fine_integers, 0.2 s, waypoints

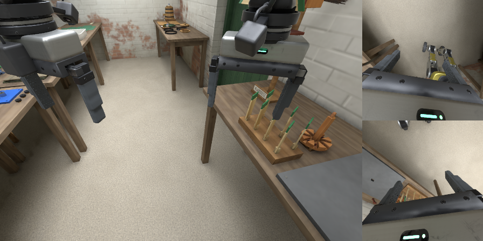R 403 5 366, 0 0 -100, 0 100 0, 110. L 277 294 376, 0 0 -100, 0 -100 0, 110. Base. Camera 120 29 540, 73 26 -63, 34 -94 0
40334,463,36571,0,31415,-16,11000,27705,29390,37592,31407,-17,19,11000,0,0,0

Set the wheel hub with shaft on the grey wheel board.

40349,424,36521,3,31417,4,11000,27719,29365,37605,31418,-15,8,11000,284,-1,30
